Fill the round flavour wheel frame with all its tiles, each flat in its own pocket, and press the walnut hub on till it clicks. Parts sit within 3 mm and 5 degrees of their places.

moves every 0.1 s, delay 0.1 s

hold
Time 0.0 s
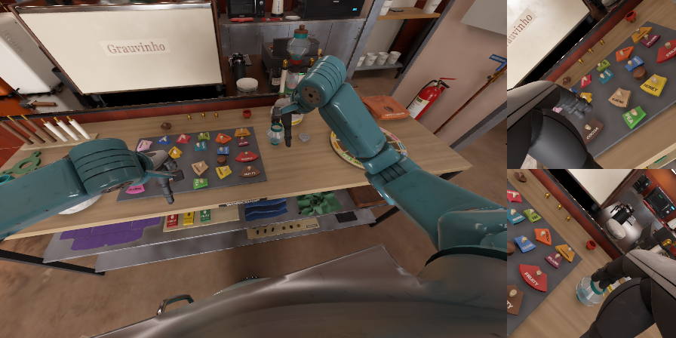C552 R521587354500600500474500597096t515488623i521606624m504606625e580580303 L442598313500600500526500403096t515512623i523394624m506394625e383564256 E485552

hold
Li501500500
Li502500500m501500500
Li502500500m502500500
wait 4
Li501502501
R501500501 L497500499t500495501i501509501m500506500
R503500501 L493501498t500489501i500514501m500512500
R509499503500501500500 L482501496500502500500t500488501i500512500m500512500
R515498506500502500500 L469501492500503500500t500487500i500510500m500512500
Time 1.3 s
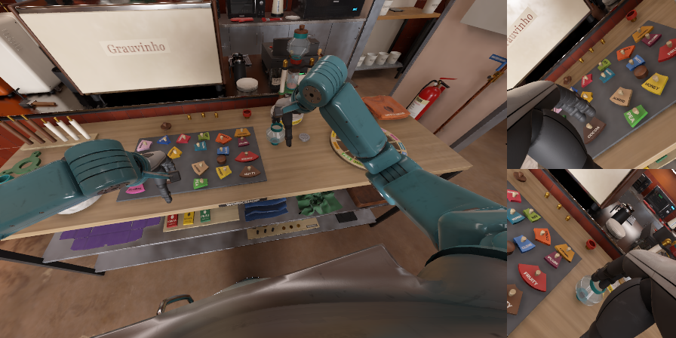C552 R522587355500600500474500597096t515488623i521606624m504606625e581580303 L439598313500600500525500403085t515504624i524407626m506402625e382563255 E485552

R522498508500504500500 L453502487500504500500t500488500i500511500m500512500
R527497508500504500500 L441503482500504500500t500488500i500511500m500512500
R530497507500504500500 L434503478500505500500t500488500i500511500m500512500
R532497505500505500500 L433502475500506500500t500489500i500512500m500512500
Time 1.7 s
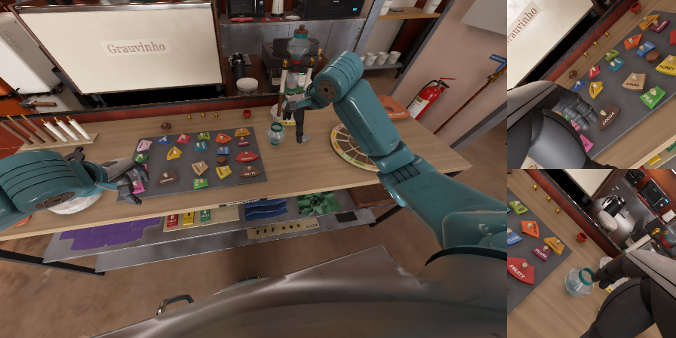C552 R532586358500600500479500598096t515488623i521606624m504606625e586579301 L418599307500600500520500402056t515489624i524420626m506417625e371558236 E485552

R533497502500505500500 L433502472500506500500t500490500i500511500m500512500
R533496500500505500500 L433503469500505500500t500491500i500506500m500505500
R533497497500505499500 L434504467500505500500t500496500i500504500m500505500
R533497495500505499500 L436504465500506500500t500497500m500504500
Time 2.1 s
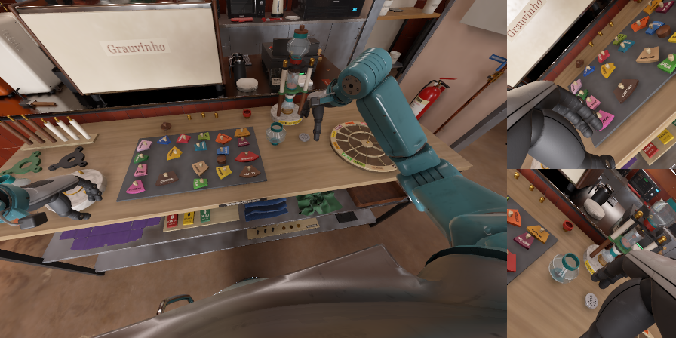C552 R546585359499600500486500599096t515488623i521606624m504606625e595578297 L390601294500600500511500401032t515477625i524431626m506429625e365543206 E485552

R533497491500504500500 L438503462500506500500t500497499i500503499m500502499e511472461
R533497488500505500500 L439503460500506500500t501484496i499508498m500507497
R532497485500505500500 L441503457500506500500t500498500i500501500m500501500
R532497483500505500500 L443504455500506501500t501491498i499504499m500505499
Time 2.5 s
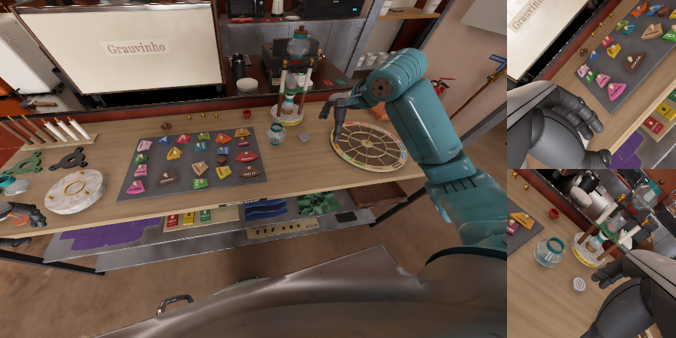C552 R560584355500600500493500600096t515488623i521606624m504606625e604576290 L363602278500600500503500400017t516468623i523437624m506435624e370530188 E485552

R533497481500505499500 L445503453500506501500t499506502i500495501m501497502
R533497478499505499500 L447503451500507500500
R533497474499504500500 L449503449500507500500i501496501m500497501
R532497472500504500500 L451504447500506500500
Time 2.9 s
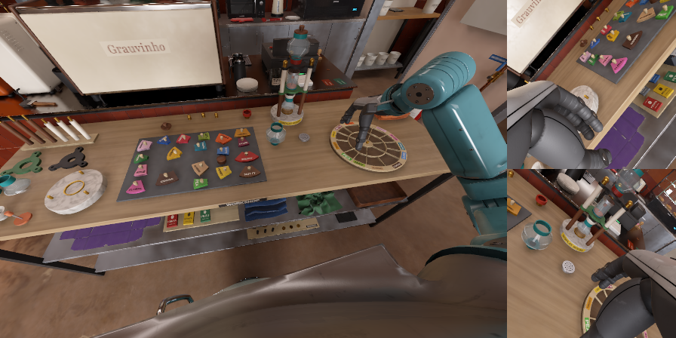C552 R574582346500600500500500600096t515488623i521606624m504606625e615574278 L340604257500600500494500400024t515472624i523433625m507433625e373528180 E485552

R532497470500505500500 L455503447499506500500
R530498470499505500500e507508468 L459502449499506501500
R525499474499504499500e508502471 L467502458500505501500
R519499479499503499500e507499476 L476502468
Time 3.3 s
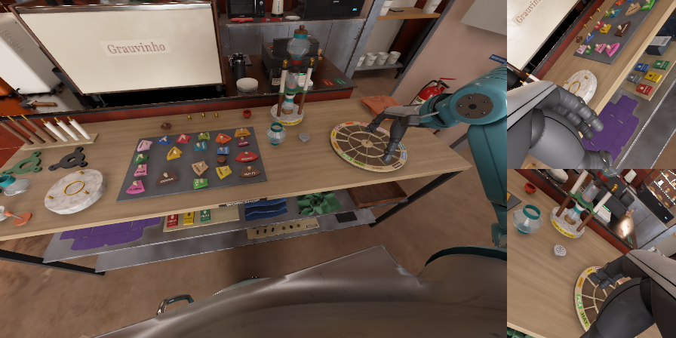C552 R587581333499600501507500600096t515488623i521606624m504606625e619577264 L321605235500600501486501401026t515473625i524433626m506433625e373533180 E485552

R511499487e503500486 L485501480499502500500
R505499494e501501494 L492501490
hold
hold
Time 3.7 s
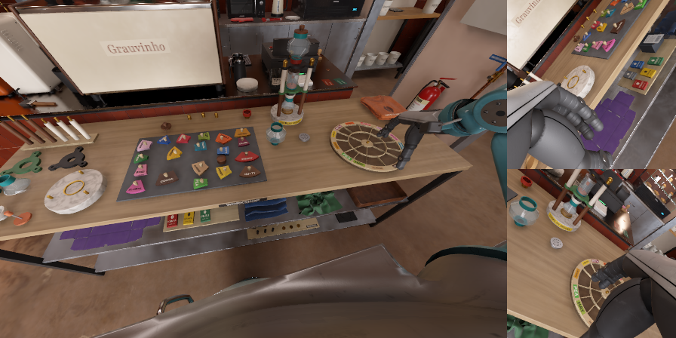C552 R591580328500600500509500600096t515488623i521606624m504606625e620577257 L316605228500600500483500401026t515473625i524433626m506433625e372535183 E485552

hold
B501499499
R500500500 B505493489
B513481472
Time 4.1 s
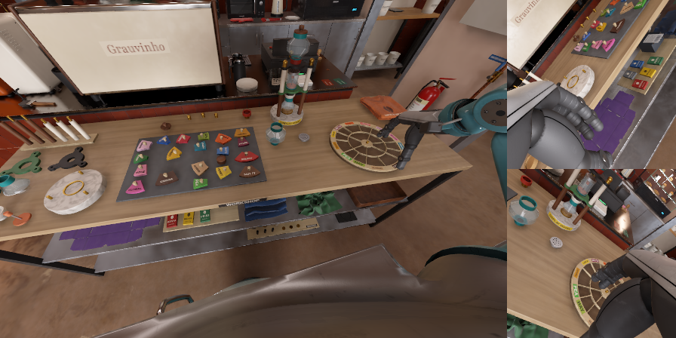C552 R591580328500600500509500600096t515488623i521606624m504606625e620577257 L316605228500600500483500401026t515473625i524433626m506433625e372536183 E485552

B521469456
B525463448
B524463448
B520470457
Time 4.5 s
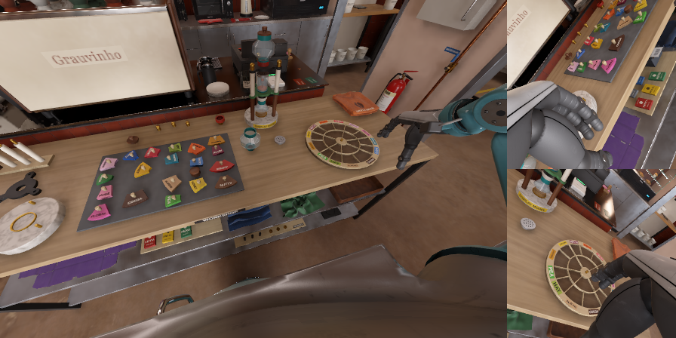C552 R591581328500600500509500600096t515488623i521606624m504606625e618577256 L316605228500600500483500401026t515473625i524433626m506433625e370535178 E485552

B512482474
B505493488
B508492485
B519483469
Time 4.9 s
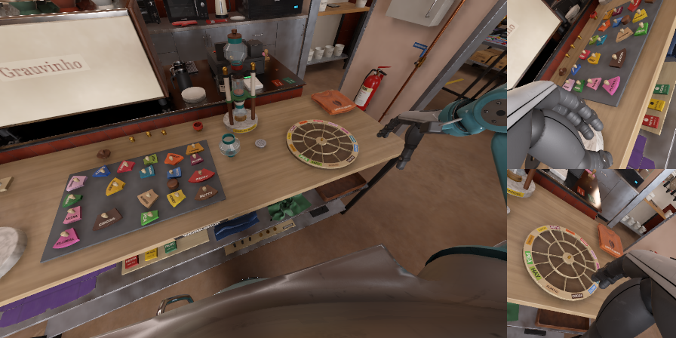C552 R591580328500600500509500600096t515488623i521606624m504606625e620577257 L316605228500600500484500401026t515473625i524433626m506433625e371535182 E485552

B528473453
B532469446
B530470449
B523477461
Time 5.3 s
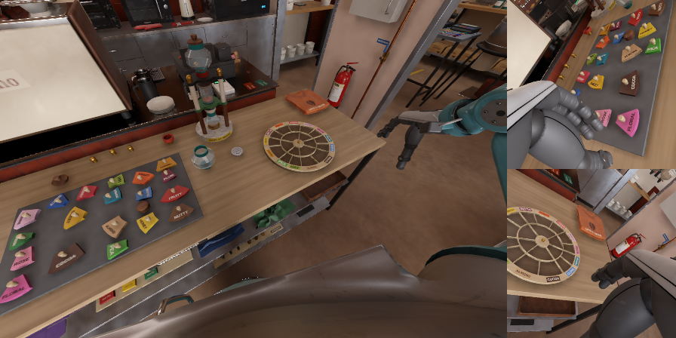C552 R591581328500600499509501600096t515488623i521606624m504606625e618577256 L316605227500600500483500401026t515473625i524433626m506433625e371535177 E485552

B513488479
R499499498 B507495489
B513493481
B525484463
